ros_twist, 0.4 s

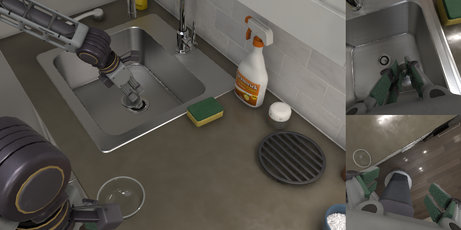R 506 40 1227, 0 0 -100, 0 -100 0, 112. L 405 677 954, 29 31 -90, 74 -67 1, 19. Camera 685 -127 1737, -13 67 -73, 98 18 0

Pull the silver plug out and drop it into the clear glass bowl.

right_twist: {linear: {x: 0.000, y: 0.000, z: 0.000}, angular: {x: 0.00, y: 0.00, z: 0.00}}
right_gripper: {position: 0.112}
left_twist: {linear: {x: 0.047, y: -0.212, z: 0.105}, angular: {x: 0.00, y: 0.00, z: -0.28}}
left_gripper: {position: 0.000}
